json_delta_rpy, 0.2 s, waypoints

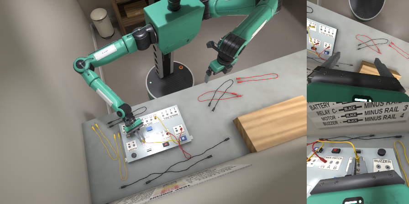R 603 -539 84, 86 8 -50, 9 -100 0, 11. L 554 -47 346, 0 0 -100, 0 100 0, 110. Base. Camera 813 -467 1033, -38 10 -92, 46 88 -10

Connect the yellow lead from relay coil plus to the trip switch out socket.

{"right": {"position": {"x": 1.6, "y": 2.7, "z": -6.8}, "grip": 0.00}, "left": {"position": {"x": 0.1, "y": 0.0, "z": -0.2}, "rotation": {"roll": -0.1, "pitch": 0.0, "yaw": 0.0}}}
